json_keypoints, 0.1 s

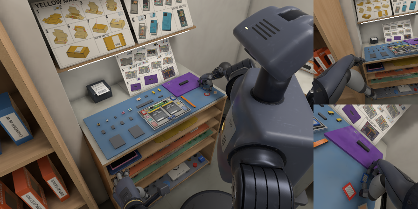R 192 -635 9, 1 0 -100, 78 -62 1, 17, tips 17 25 107, 17 69 108, 7 44 66, -10 40 59, -21 40 53. L 391 145 145, -4 -56 -83, -84 46 -27, 96, tips 15 12 123, 21 -106 124, 4 -106 125, -13 -107 122, -28 -104 102. Camera 219 468 817, 20 -73 -66, -97 -23 -4
{"right": {"points": [191.3, -634.6, 128.9, 177.7, -623.4, 8.8, 206.5, -646.2, 9.1], "thumb": [17.0, 25.0, 106.6], "index": [16.9, 69.4, 107.8], "middle": [6.5, 44.1, 66.0], "ring": [-9.9, 40.3, 59.2], "little": [-21.4, 40.3, 53.5]}, "left": {"points": [395.4, 211.8, 244.3, 342.3, 171.8, 128.7, 440.0, 118.1, 160.6], "thumb": [15.0, 12.0, 123.1], "index": [21.1, -105.7, 124.2], "middle": [4.0, -106.2, 125.3], "ring": [-12.6, -106.9, 121.5], "little": [-28.2, -104.4, 102.2]}}

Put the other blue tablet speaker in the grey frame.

{"right": {"points": [191.2, -634.7, 137.8, 182.3, -628.2, 17.8, 199.6, -641.9, 17.8], "thumb": [17.0, 29.7, 105.1], "index": [18.1, 63.5, 106.2], "middle": [6.5, 44.1, 63.8], "ring": [-9.9, 41.3, 56.7], "little": [-21.0, 40.1, 51.9]}, "left": {"points": [395.5, 211.4, 244.3, 342.3, 171.4, 128.8, 440.2, 117.8, 160.6]}}
